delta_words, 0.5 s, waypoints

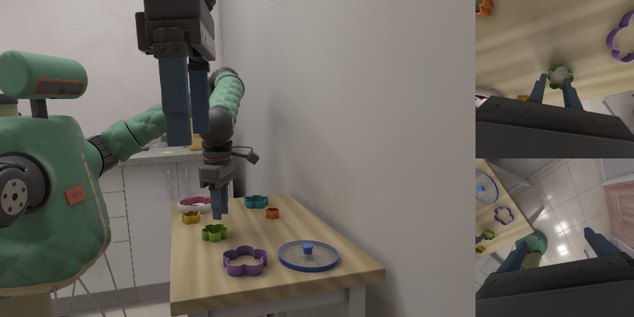R -49 22 336, 0 100 0, -5 0 -100, 110. L -54 256 747, -1 100 0, -34 0 -94, 32. Camera 316, -1 17 99, 100 5 0

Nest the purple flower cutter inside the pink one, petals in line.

R right 0 tipaway 0 L right 42 down 3 near 111 tipaway 0
